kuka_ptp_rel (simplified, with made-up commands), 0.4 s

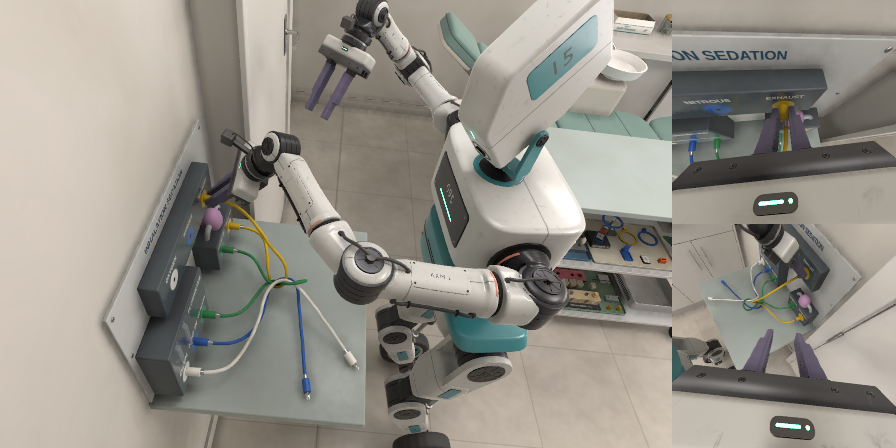R joints 78 77 -31 114 -69 93 -2, 411 -287 375, 45 46 -77, 72 -69 1, 40. L joints 96 0 -84 65 -116 70 66, 653 -99 249, 61 -22 -76, -11 -97 20, 16. Torso joints 360. Base. Camera 481 648 996, -11 -66 -74, -99 6 10

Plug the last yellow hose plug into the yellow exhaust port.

R: PTP_REL {A1 0.10, A2 0.65, A3 0.41, A4 0.66, A5 0.59, A6 -0.09, A7 0.26}
L: PTP_REL {A1 0.60, A2 0.94, A3 0.71, A4 4.55, A5 1.72, A6 2.87, A7 0.65}
L: GRIP(0.4)
SET_base({forward 0.9, left -0.1, turn_left 0.02})
